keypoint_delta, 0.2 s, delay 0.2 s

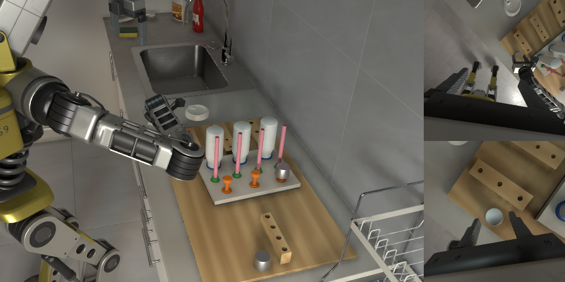R -107 891 1216, 18 92 36, 90 0 -44, 62. L -238 553 1311, 0 100 0, 77 0 -64, 110. Base. Camera 949, 1 58 81, 100 -2 0

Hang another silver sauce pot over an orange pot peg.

R503523507501499500501499500 L500500500 B500500500
